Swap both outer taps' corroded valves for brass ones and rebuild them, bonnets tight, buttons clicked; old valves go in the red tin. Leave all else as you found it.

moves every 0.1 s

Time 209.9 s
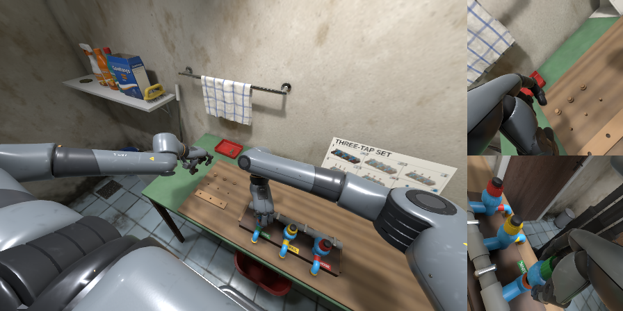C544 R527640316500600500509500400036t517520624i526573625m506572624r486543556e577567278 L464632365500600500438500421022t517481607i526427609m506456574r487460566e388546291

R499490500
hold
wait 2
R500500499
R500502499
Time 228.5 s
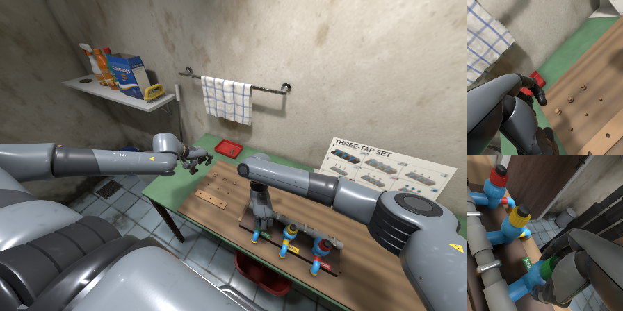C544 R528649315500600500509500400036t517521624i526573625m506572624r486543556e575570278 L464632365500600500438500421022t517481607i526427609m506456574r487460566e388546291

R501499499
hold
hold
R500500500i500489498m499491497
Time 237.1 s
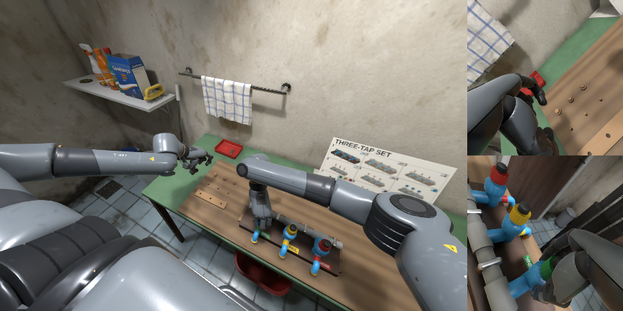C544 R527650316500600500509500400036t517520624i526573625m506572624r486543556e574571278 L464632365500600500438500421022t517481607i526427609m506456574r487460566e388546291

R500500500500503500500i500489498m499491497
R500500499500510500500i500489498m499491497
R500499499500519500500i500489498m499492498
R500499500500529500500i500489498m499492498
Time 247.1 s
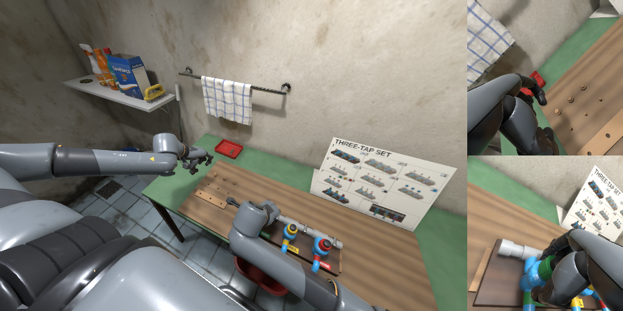C544 R528650316500600501577500564037t516519624i526574625m506572624r486542556e576616240 L464632365500600500438500421022t517481607i526427609m506456574r487460566e388546291

R500501500499493499500t500499500i500501500m500501500
R500501501499487499500m500501500
R500501501499475500500t500498500i500502500m500502500
R501500500499463500500t500498500i500502500m500503500e540482493
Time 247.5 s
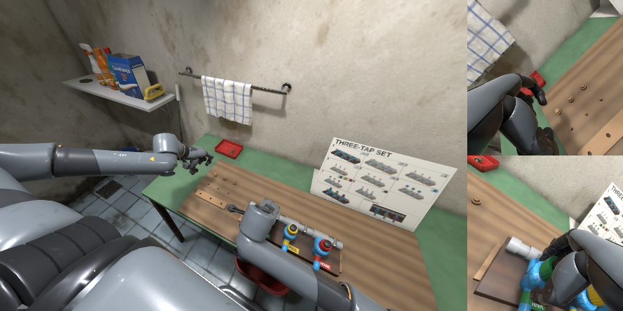C544 R528650316500600500556500583041t517517624i526575625m506573625r486542556e582614238 L464632365500600500438500421022t517481607i526427609m506456574r487460566e388546291

R501500499500453500500t500496500i500504500m500504500
R501499499500447500500t500496500e550466491
R501499500500444500500t500498500m500503500r500499502
R501499501500444500500m500503500r500499505
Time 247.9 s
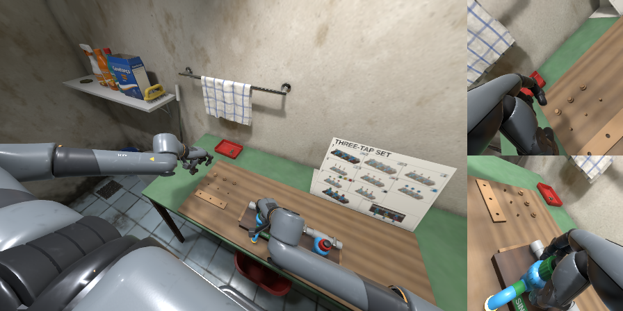C544 R528651316501600500481500598048t517513624i526579625m506577625r487542557e601600236 L464632365500600500438500421022t517481607i526427609m506456574r487460566e388546291

R500499500500444500500t500501500m500502500r500498506e533448513
R499499500499445501500r500498506
R500499502499452501500t500501500r500499505
R501498503500460501500r500500504
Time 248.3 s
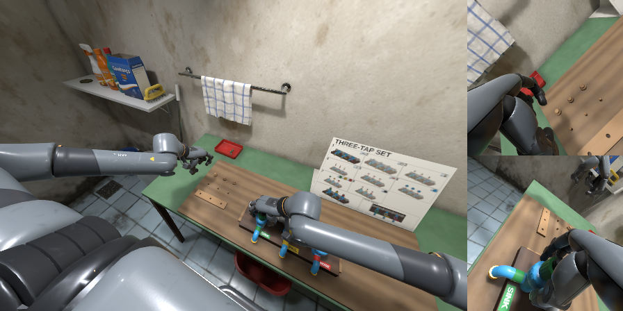C544 R527651316501600500418501558048t517514624i526579625m506579625r487540565e612577245 L464632365500600500438500421022t517481607i526427609m506456574r487460566e388546291

R501499502500463500500
R501499501500463500500e488472528
R500499501500463500500e486501518
R498499500499462500500e483519514
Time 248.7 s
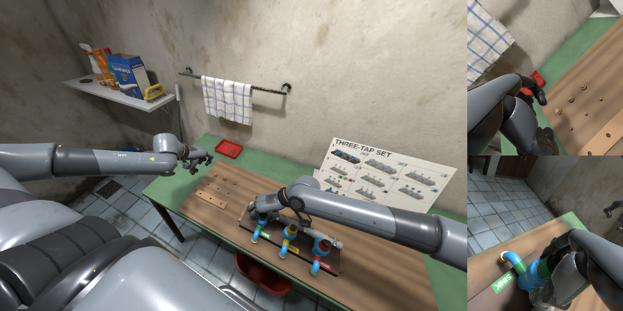C544 R528651316501600501400500507048t517514624i526579625m506579625r487540566e608566256 L464632365500600500438500421022t517481607i526427609m506456574r487460566e388546291

R498500499499455499500
R498500499499447499500
R497500499499444500500
R497500499499444499500e457501532
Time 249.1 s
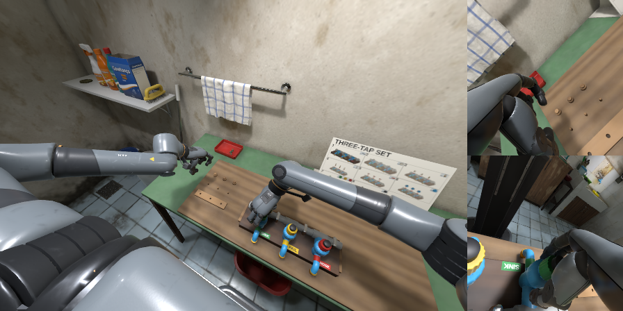C544 R528651316500600501417500444048t517514624i526579625m506579625r487540566e595573266 L464632365500600500438500421022t517481607i526427609m506456574r487460566e388546291

R498500498499443499500
R498499497499444499500e455492527
R499499498499447499500e461487521
R499499498500454498500
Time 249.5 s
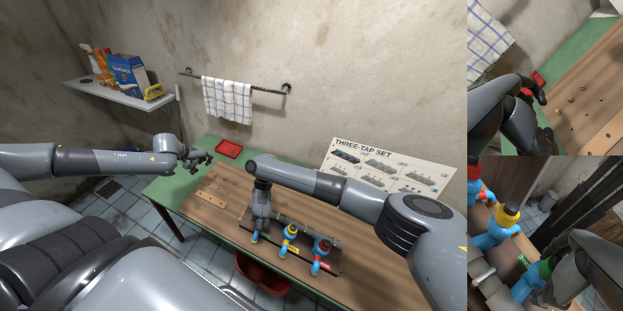C544 R528650316499600500492500400048t517514624i526579625m506579625r487540566e578569277 L464632365500600500438500421022t517481607i526427609m506456574r487460566e388546291

R499500499500472499500
R500499499499489499500
R501500499
hold
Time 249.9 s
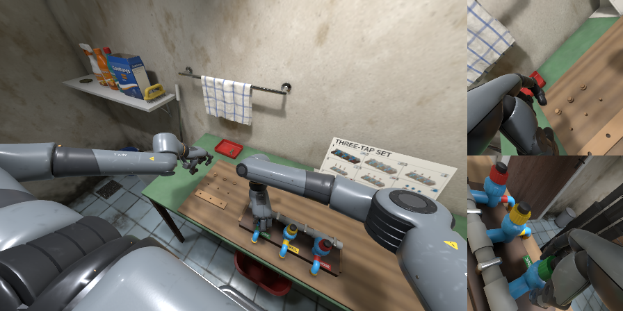C544 R527650316500600500509500400048t517514624i526579625m506579625r487540566e573568279 L464632365500600500438500421022t517481607i526427609m506456574r487460566e388546291

Rt500503500i500497500m500497500
R500500500500501500500t500505500i500495500m500495500
R500500500500502500500t500505500i500495500m500495500
R500500500500504500500t500505500i500496500m500496500
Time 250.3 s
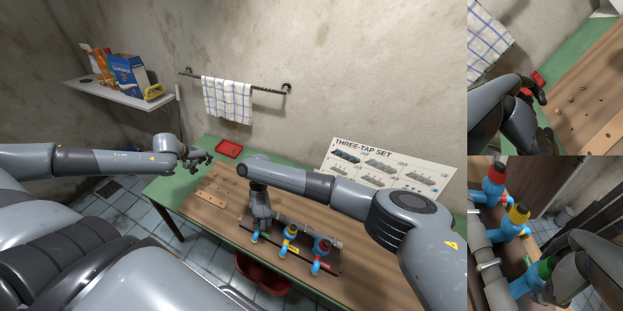C544 R527650316500600499507499400040t517518624i526575625m506574625r487540566e574569279 L464632365500600500438500421022t517481607i526427609m506456574r487460566e388546291

R500500500500507500500i500498500m500499500
R500500500500513500500t501510498i500495499m500496499r500500498
R500499500500520501500t502517496i499491498m500493497r500500497
R500499500500531501500t502519496i499490498m500492497e521501491
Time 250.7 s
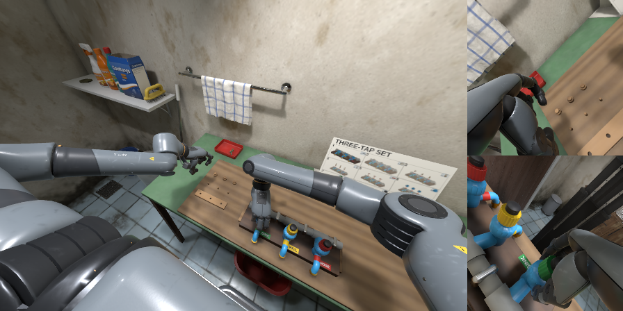C544 R527650316500600500483500402037t516520623i526574625m506572624r487540564e577570277 L464632365500600500438500421022t517481607i526427609m506456574r487460566e388546291

R501499500500542500500t502517497i499490498m500492498r500500497
R501499500500550500500t502513498i499491499m500494499r500500497e537500481
R501499500500554501500t502514498
R501499501500555501500t502516497r500500497e543497471
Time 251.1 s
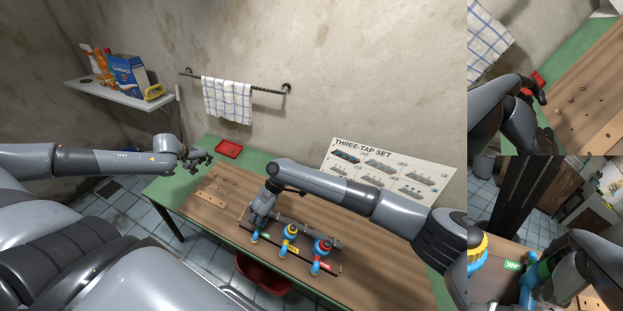C544 R527651316501600500420500440036t516520624i526574625m506572624r487540561e591570270 L464632365500600500438500421022t517481607i526427609m506456574r487460566e388546291

R502499501500554501500i499491498
R502499500501551501500t502514497i499492498r500501497e535488472
R501499500501548501500t502511498i499493499m500496499e528478478
R501499500501543501500t502509498i499494499r500501498
